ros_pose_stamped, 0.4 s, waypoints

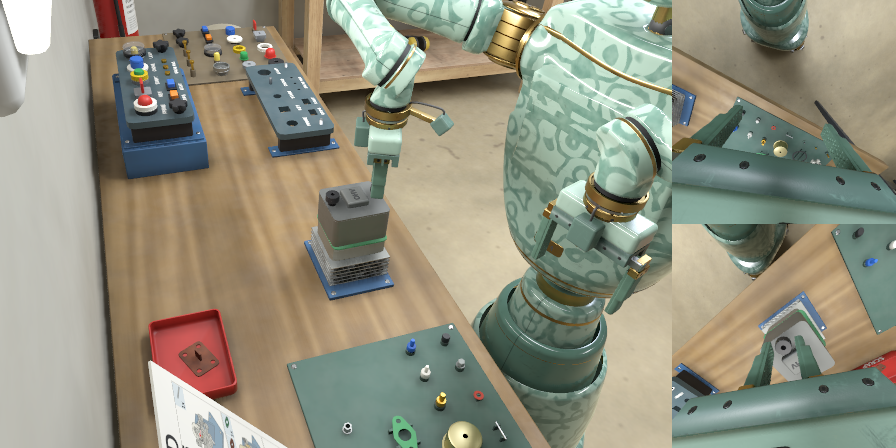R 415 -188 176, -1 0 -100, 66 75 -1, 31. L 339 137 198, 0 -1 -100, 0 100 -1, 110. Base. Camera 958 368 740, -49 -59 -65, -80 59 6
right_pose: {position: {x: 0.4149, y: -0.1875, z: 0.1763}, orientation: {x: -0.350, y: -0.937, z: 0.002, w: 0.003}}
right_gripper: {position: 0.0306}
left_pose: {position: {x: 0.3394, y: 0.1375, z: 0.1982}, orientation: {x: 0.000, y: 1.000, z: -0.004, w: 0.001}}
left_gripper: {position: 0.1100}
base: {forward: 0.0000, left: 0.0000, turn_left: 0.000}

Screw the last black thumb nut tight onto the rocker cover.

right_pose: {position: {x: 0.4147, y: -0.1876, z: 0.1756}, orientation: {x: -0.340, y: -0.940, z: 0.002, w: 0.003}}
right_gripper: {position: 0.0000}
left_pose: {position: {x: 0.3396, y: 0.1376, z: 0.1981}, orientation: {x: 0.000, y: 1.000, z: -0.004, w: 0.001}}
base: {forward: 0.0001, left: 0.0000, turn_left: 0.000}
